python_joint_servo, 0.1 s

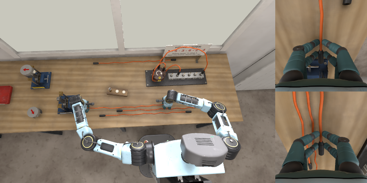R joints 55 18 -76 97 57 -95 74, 408 -8 48, 0 0 -100, 100 -1 0, 4, tips 19 -10 131, 19 9 131, -19 13 130, -19 -14 131. L joints 30 72 -35 61 78 -79 -20, 413 615 48, -1 0 -100, -100 2 1, 4, tips 19 9 132, 19 -11 132, -19 -14 131, -19 12 131. Torso joints 769. Base. Camera 114 255 1306, 31 -4 -95, -6 -100 2
right.servo_j([0.957, 0.314, -1.327, 1.688, 0.995, -1.653, 1.288])
right.gripper.move(0.004)
right.move_thumb(0.019, -0.010, 0.131)
right.move_index(0.019, 0.009, 0.131)
right.move_middle(-0.019, 0.013, 0.130)
right.move_ring(-0.019, -0.014, 0.131)
left.servo_j([0.519, 1.262, -0.612, 1.059, 1.365, -1.386, -0.347])
left.gripper.move(0.004)
left.move_thumb(0.019, 0.009, 0.132)
left.move_index(0.019, -0.011, 0.132)
left.move_middle(-0.019, -0.014, 0.131)
left.move_ring(-0.019, 0.012, 0.131)
torso.move(0.769)
base.move(0.000, 0.000, 0.000)

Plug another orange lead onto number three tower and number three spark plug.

right.servo_j([0.979, 0.306, -1.305, 1.704, 1.020, -1.695, 1.299])
right.gripper.move(0.000)
right.move_thumb(0.019, 0.025, 0.104)
right.move_index(0.019, -0.038, 0.084)
right.move_middle(-0.019, -0.033, 0.089)
right.move_ring(-0.019, 0.034, 0.088)
left.servo_j([0.525, 1.292, -0.599, 1.100, 1.379, -1.420, -0.328])
left.gripper.move(0.000)
left.move_thumb(0.019, -0.029, 0.103)
left.move_index(0.019, 0.039, 0.083)
left.move_middle(-0.019, 0.033, 0.089)
left.move_ring(-0.019, -0.034, 0.088)
